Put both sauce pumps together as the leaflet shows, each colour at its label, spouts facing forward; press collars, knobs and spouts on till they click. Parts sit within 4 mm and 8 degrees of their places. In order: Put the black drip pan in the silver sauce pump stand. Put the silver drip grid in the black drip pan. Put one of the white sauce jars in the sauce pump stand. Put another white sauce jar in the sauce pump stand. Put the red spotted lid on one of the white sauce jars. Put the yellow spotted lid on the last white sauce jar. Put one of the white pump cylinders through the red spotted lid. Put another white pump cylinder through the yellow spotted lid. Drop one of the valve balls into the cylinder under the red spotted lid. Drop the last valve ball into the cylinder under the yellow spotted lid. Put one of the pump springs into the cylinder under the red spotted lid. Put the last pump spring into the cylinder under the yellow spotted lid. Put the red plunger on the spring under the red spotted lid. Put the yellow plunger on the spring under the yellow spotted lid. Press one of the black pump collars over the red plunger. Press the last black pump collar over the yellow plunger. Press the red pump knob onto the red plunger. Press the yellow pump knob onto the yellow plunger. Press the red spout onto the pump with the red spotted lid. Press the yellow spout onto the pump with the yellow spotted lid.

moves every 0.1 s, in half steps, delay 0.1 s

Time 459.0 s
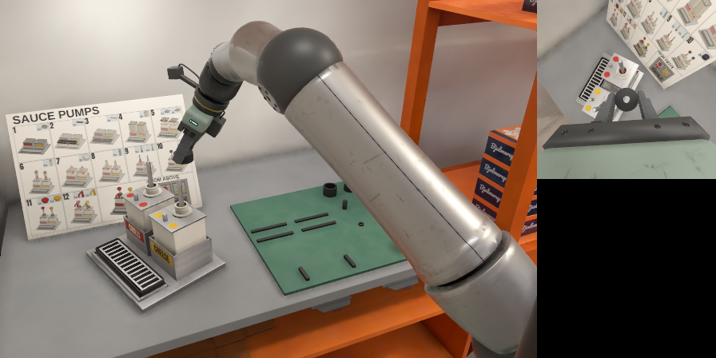C528 R449605471452587511523501597040e507536380

R429496510
R457498507
R482500506
R495500503
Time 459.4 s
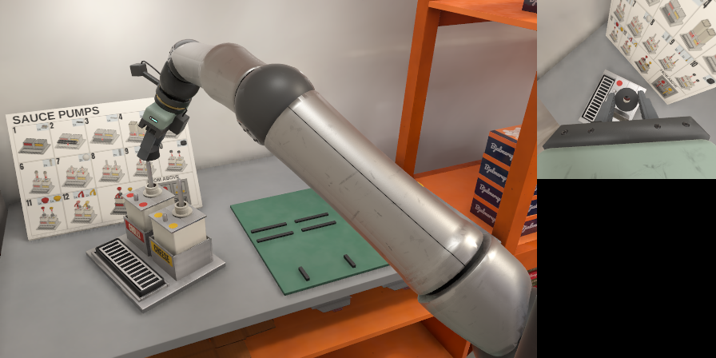C528 R433604473452587513527500596040e501546384

hold
hold
R502508501
R502516501
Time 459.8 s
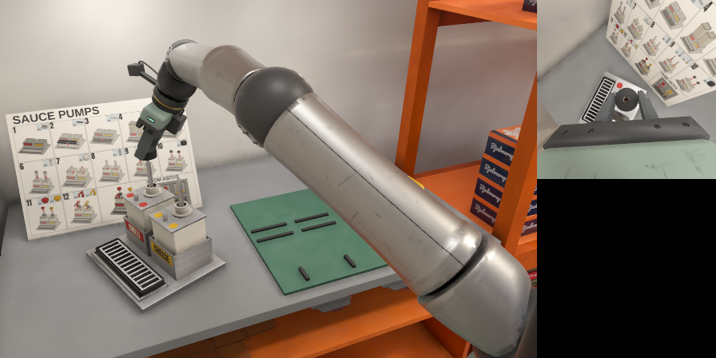C528 R432604473452587513527500596040e501547384

R500520500
R500520500
R501520498
R500520500
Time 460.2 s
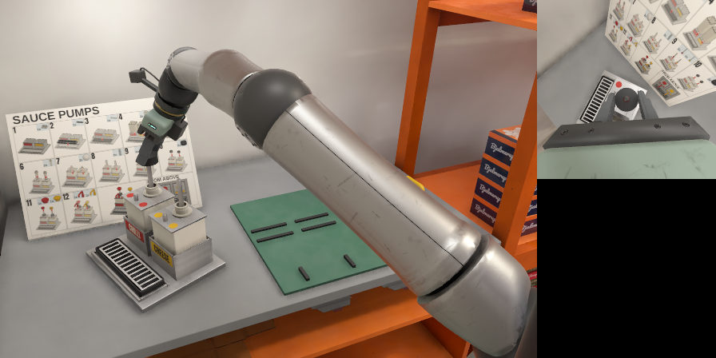C528 R433608473452587513527500596040e501548384

R500518500
R502516501
hold
R500502500
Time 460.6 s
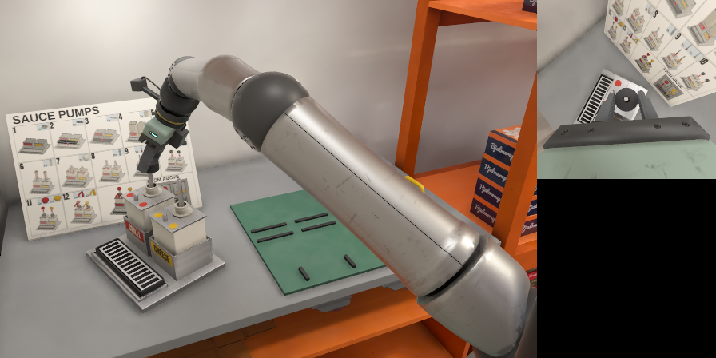C528 R433612473452587513527500596040e500549384

hold
hold
R500514500
R500530500
R499538502
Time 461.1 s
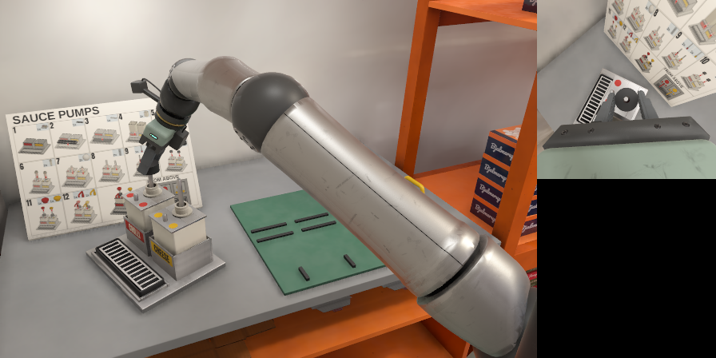C528 R433614473452587513527500596040e500549384

R500538500
R500532500
R500524500
R500520500
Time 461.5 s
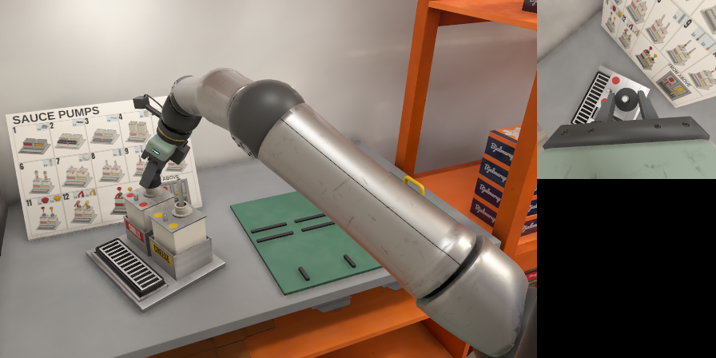C528 R433622473452587513527500596040e499551385

R500528500e491514495
R500534500
R498524501
R500524500
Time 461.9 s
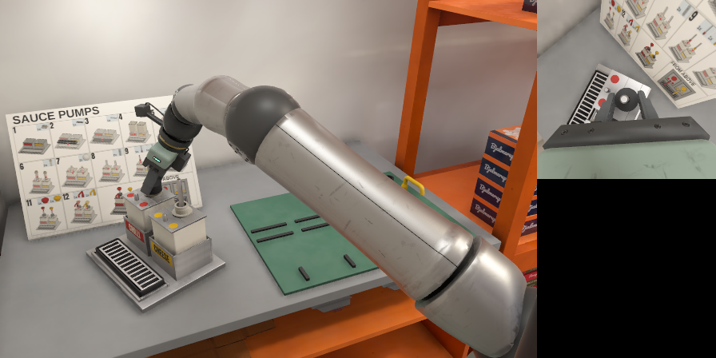C528 R433625473452586514527500596040e498553385

R500528500
R500530500
R500526500
R500518500
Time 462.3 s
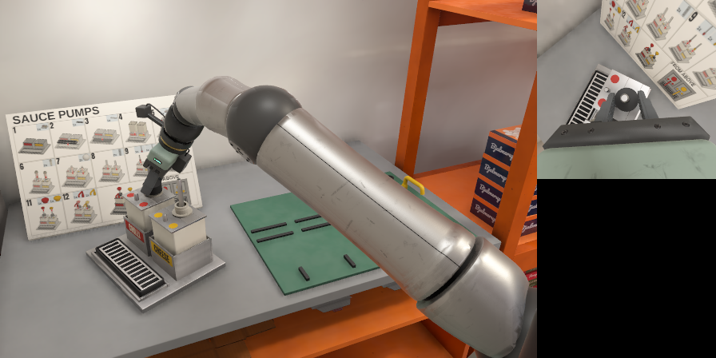C528 R433626473450586514527500596040e498553385

R500510500
R500504500
R500498500
hold
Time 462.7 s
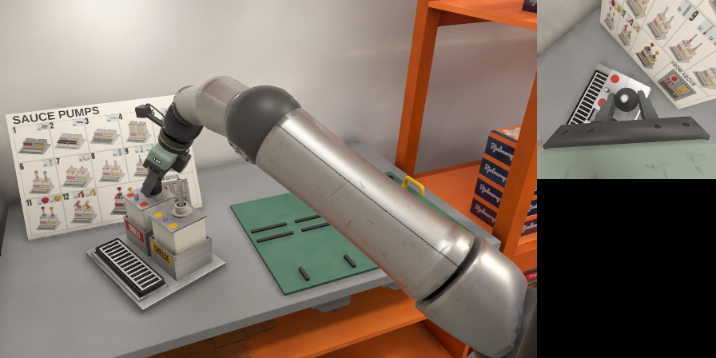C528 R433626473451586514527500596040e498553385

hold
R500498500
hold
hold
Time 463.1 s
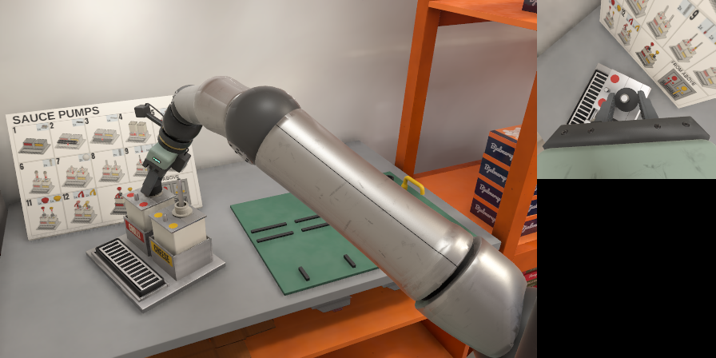C528 R433626473452587513527500596040e498553385

hold
R500498500
R500498500500500500510
hold
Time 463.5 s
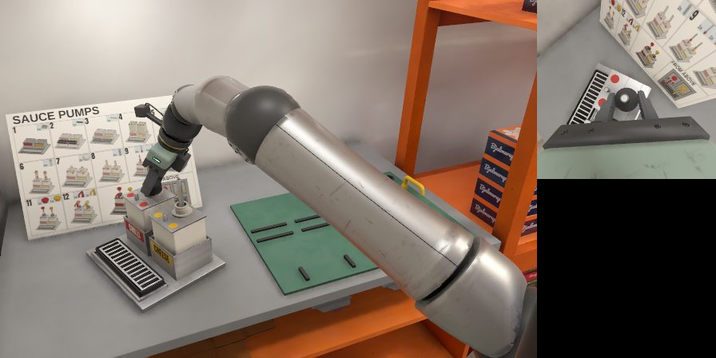C528 R433625473452587513527500596040e498553385

hold
hold
R500498500
R500484500
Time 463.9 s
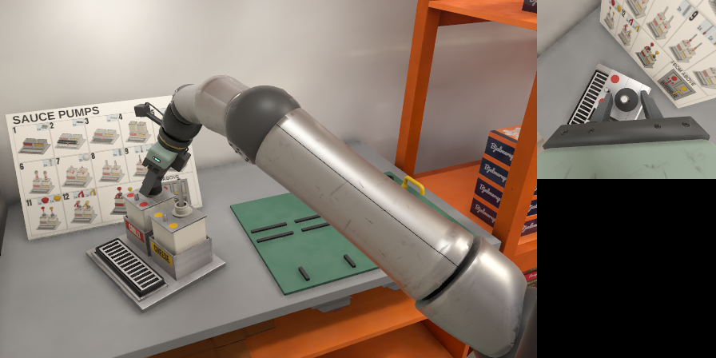C528 R433625473452587513527500596050e498553385

R500462500
R500436500
R502420501
R504428501
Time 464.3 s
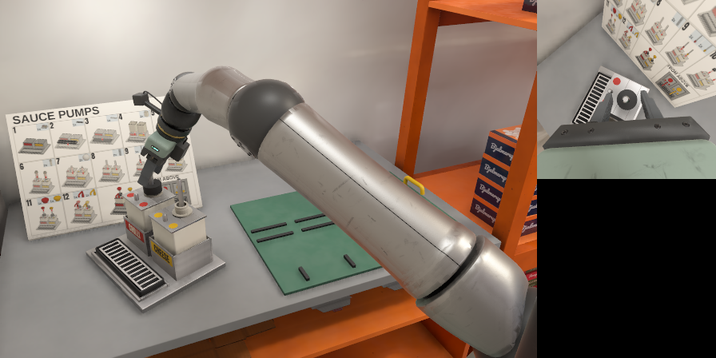C528 R433617473452587513527500596050e499550384

R514450502500502500500
R540474505501504498500
R570490508499504498510e514468485
R592500510497506495500e520466487
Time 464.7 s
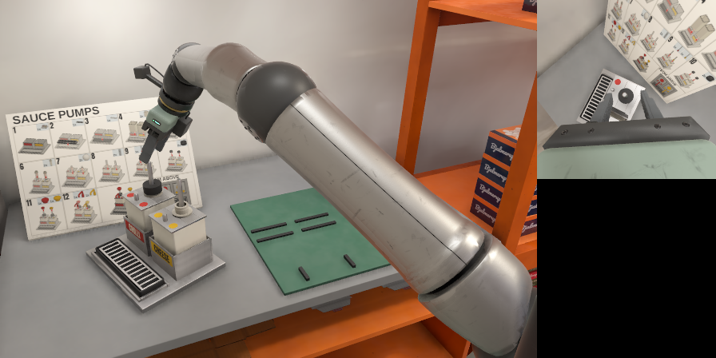C528 R437605473453587514528500596050e502544383

R605506511497508495500e527462491
R608510512499508496500
R608512514500508494500
R608514512498508493500
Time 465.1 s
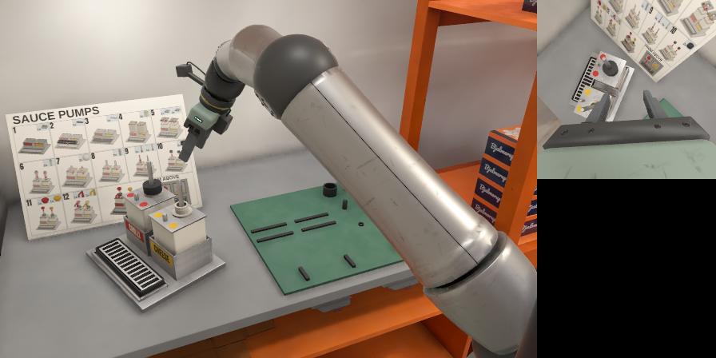C528 R460606476456588516534500594060e508536381

R608514512497508495500
R608516512497508495500e524486511
R607518512498508493500e522492512
R607518512498508493500e525492515
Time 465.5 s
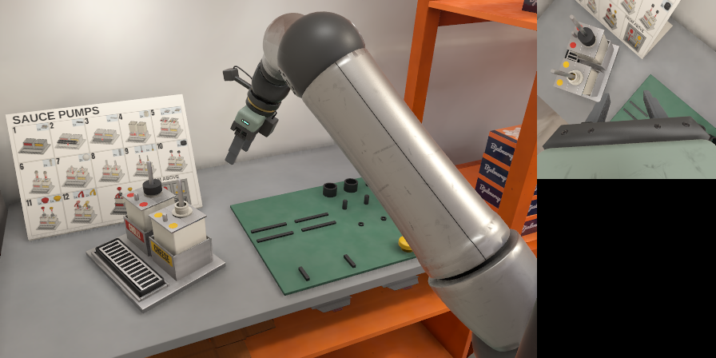C528 R484609479460590517539500592060e514531382

R608518512497508495500e526494519
R608520512497508495500
R607520512497508495500
R607520512497508495500
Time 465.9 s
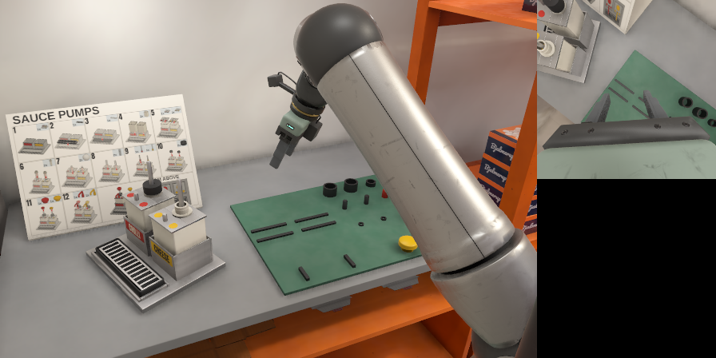C528 R508614482465592518545500589060e520529386

R607522512497508495500
R608524512498508493500e526512534
R607526512498508493500e526516536
R605526511497508495500e531516537
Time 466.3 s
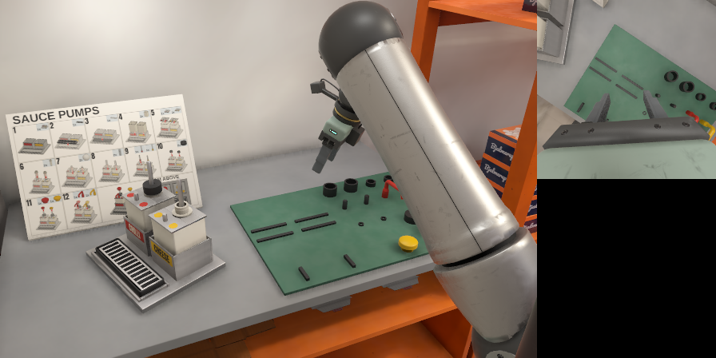C528 R532618484470594518550500586060e527530393

R605528511497508495500e535518540
R604530513497508495500e537522541
R604532513497508495500e538526543
R603534511497506495500e541528542
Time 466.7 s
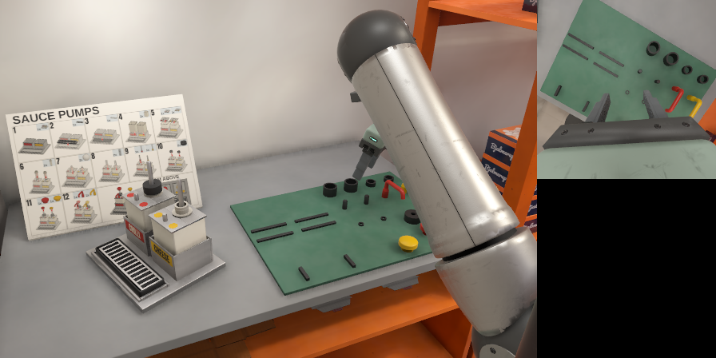C528 R556625487474595517556500583060e535534402

R601538510497506495500e542534542
R596548511497508497500e544538543
R586554511499508498500e541540540
R559562505499504498500
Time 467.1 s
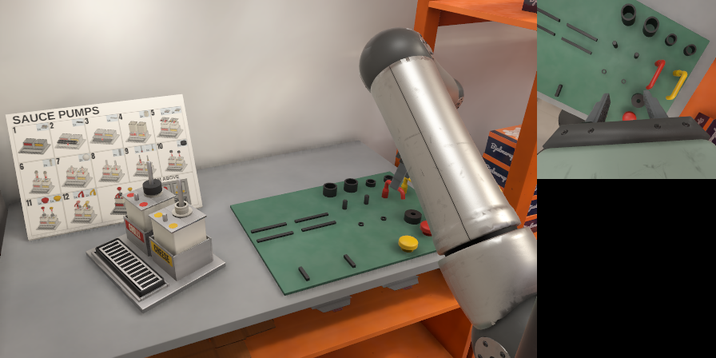C528 R578634490478596516560500580060e545542411

R531564502
R512554501501502498500
R502538501
R498518499
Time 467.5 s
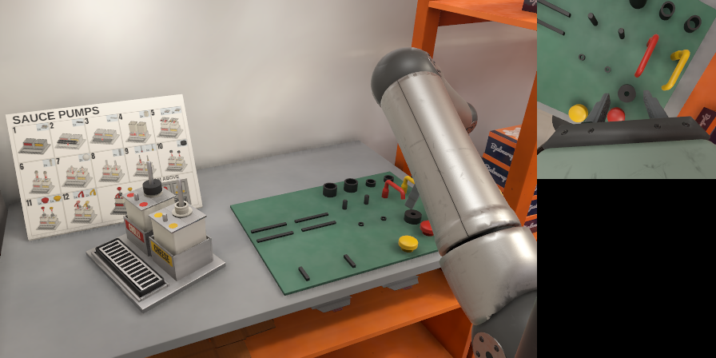C528 R587647491479597516562500579060e550550417

R500506500
hold
hold
R500508500
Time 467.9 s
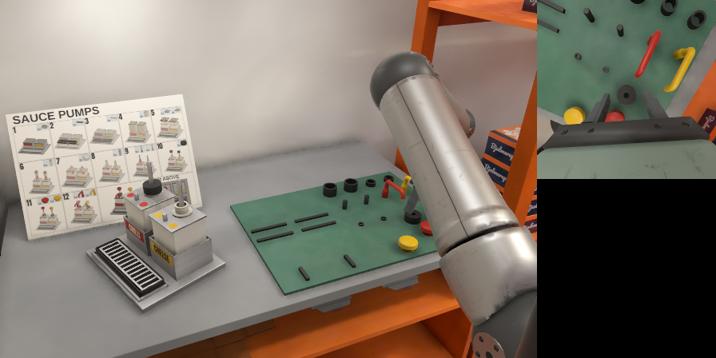C528 R587650491480597516562500578060e550551418

R499518498
R498528499
R500532500
R500530500
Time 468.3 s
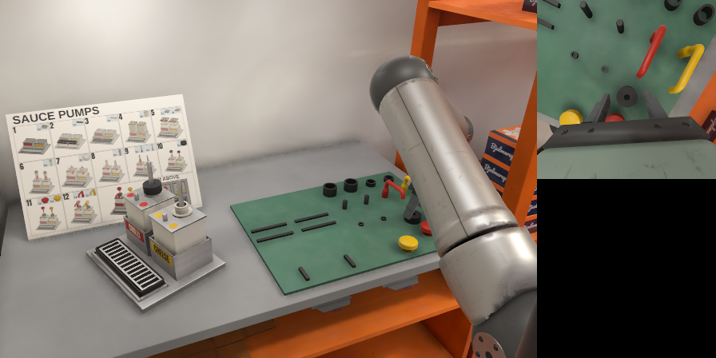C528 R587654491480597516562500578060e550552419

R500522500
R500510500
hold
hold
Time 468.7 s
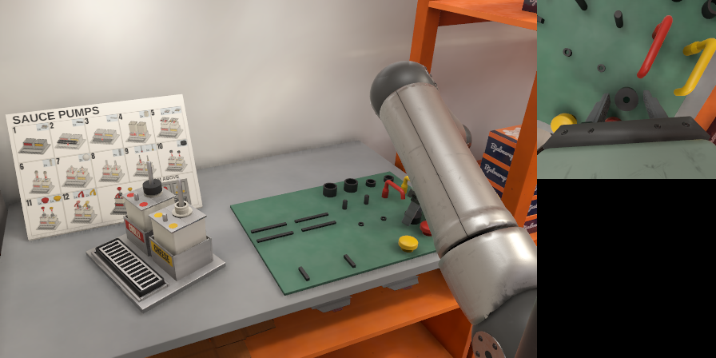C528 R587658490480597516562500578060e550555420

R500500500500500500469
hold
hold
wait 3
R500484500
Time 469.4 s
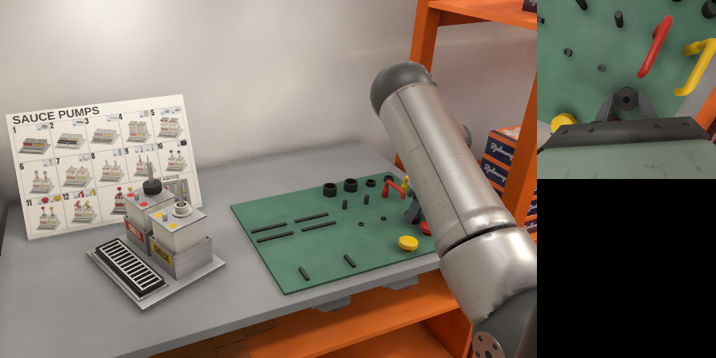C528 R587658490480597516562500578040e550555420

R500464500
R496436499500498500500e490470483
R490416497e484460475
R471408492500494500500e478450465
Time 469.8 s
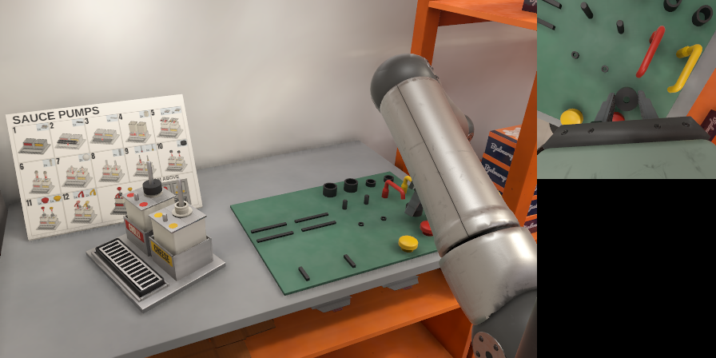C528 R587650490480597516562500579040e549551418

R448412486500488500500e472448459
R429424481498484499500e462450455
R419436476498482499500e460456454
R410448474500480500500e459460452
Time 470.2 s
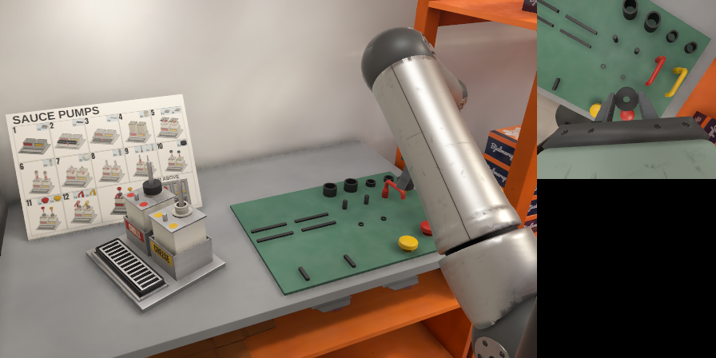C528 R576631487479597515555500583040e543539409

R406456473500480500500e461466452
R403460474499480502500e464470455
R402466472498480501500
R400470471498480499500
